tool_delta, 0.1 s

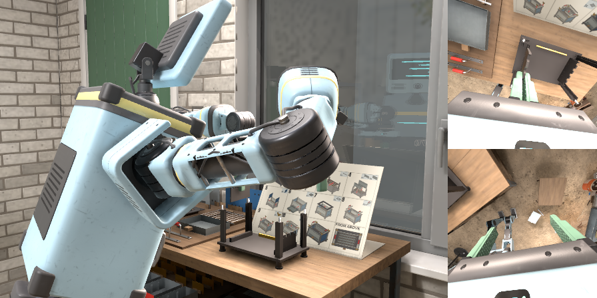R 171 177 956, 1 100 0, 46 0 -89, 110. L 51 283 1429, 0 100 2, 77 1 -64, 4. Base. Camera 482, 0 11 99, 100 0 0

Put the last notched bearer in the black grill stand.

R500499501500500500500 L491509536499499505496 B500500500
